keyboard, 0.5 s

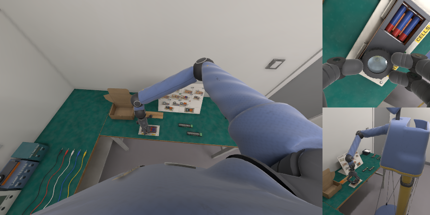R -149 890 398, 0 100 0, 43 0 -90, 40, tips 0 -31 159, 15 31 160, -15 31 160. Base. Head -5 55. Camera 934, 0 82 57, 100 0 0

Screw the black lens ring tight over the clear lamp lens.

> d1 w1 e54 l1 x15 thumb 0 2 -1 index 0 -1 -1 middle 0 -2 -1
